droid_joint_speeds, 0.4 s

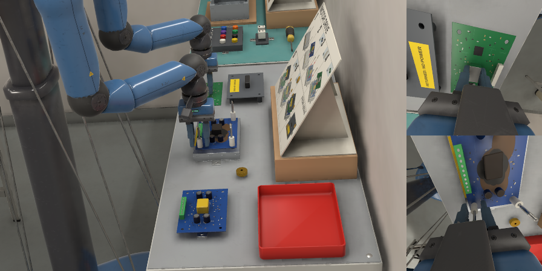R joints -47 -2 92 0 -90 -45, 310 32 53, 0 0 -100, 100 4 0, 31. L joints 47 -8 91 0 -83 -135, 284 436 18, 0 0 -100, -100 -4 0, 24. Torso joints 816. Base. Camera 568 -1592 987, -13 86 -49, 99 10 -9

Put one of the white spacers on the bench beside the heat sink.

[0.00, 0.00, 0.01, 0.00, -0.01, 0.00, 1.00, 0.00, 0.00, 0.00, 0.00, 0.00, 0.00, 0.55, 0.000, 0.000, 0.000, 0.000]
